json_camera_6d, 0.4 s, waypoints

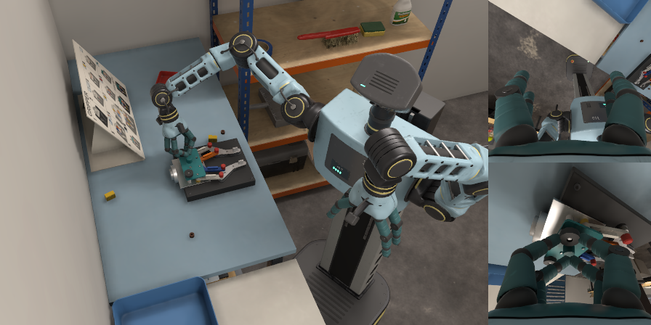R -204 -35 1707, 28 81 51, 69 -54 48, 22, tips 18 -19 130, 19 19 130, -19 6 126, -19 -5 126. L 240 128 1006, -2 65 76, -74 -52 42, 112, tips 19 66 131, 19 -66 131, -19 -66 131, -19 66 131. Base. Camera 1375, 2 -65 -76
{"right": {"position": [-0.204, -0.035, 1.707], "rotation": [-0.670, -0.218, 0.710, 0.689, -0.540, 0.484], "gripper": 0.022, "thumb": [0.018, -0.019, 0.130], "index": [0.019, 0.019, 0.130], "middle": [-0.019, 0.006, 0.126], "ring": [-0.019, -0.005, 0.126]}, "left": {"position": [0.240, 0.128, 1.006], "rotation": [-0.673, 0.554, -0.490, -0.739, -0.523, 0.425], "gripper": 0.112, "thumb": [0.019, 0.066, 0.131], "index": [0.019, -0.066, 0.131], "middle": [-0.019, -0.066, 0.131], "ring": [-0.019, 0.066, 0.131]}, "base": [0.000, 0.000, 0.000]}

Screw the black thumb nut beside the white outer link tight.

{"right": {"position": [-0.218, -0.032, 1.704], "rotation": [0.216, -0.389, 0.895, 0.968, 0.206, -0.144], "gripper": 0.008, "thumb": [0.018, -0.015, 0.129], "index": [0.019, 0.014, 0.128], "middle": [-0.019, 0.004, 0.125], "ring": [-0.019, -0.004, 0.125]}, "left": {"position": [0.240, 0.128, 1.006], "rotation": [-0.673, 0.553, -0.491, -0.739, -0.524, 0.424], "gripper": 0.112, "thumb": [0.019, 0.066, 0.131], "index": [0.019, -0.066, 0.131], "middle": [-0.019, -0.066, 0.131], "ring": [-0.019, 0.066, 0.131]}, "base": [0.000, -0.001, 0.000]}
